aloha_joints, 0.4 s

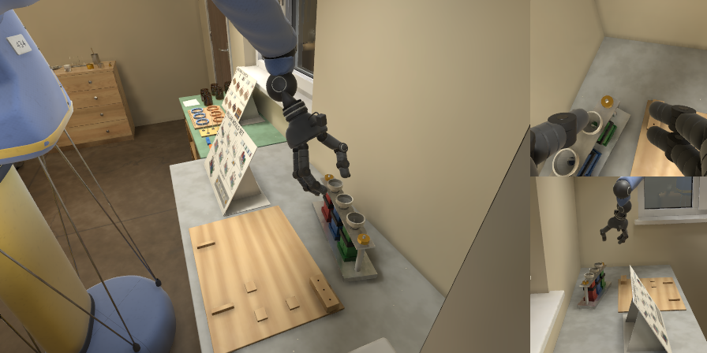R joints 109 39 -132 102 -80 -24 -38, 817 -481 1055, 27 -56 -78, -96 -24 -16, 66, tips 0 -45 176, 15 43 178, -15 44 178. Torso joints 846. Base. Camera 462 -1011 1471, 27 79 -54, 94 -34 -4
[1.894, 0.685, -2.306, 1.782, -1.400, -0.420, -0.664, 0.43, 0.000, -0.045, 0.176, 0.015, 0.043, 0.178, -0.015, 0.044, 0.178, 0.846, 0.000, 0.000, 0.000]

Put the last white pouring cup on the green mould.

done
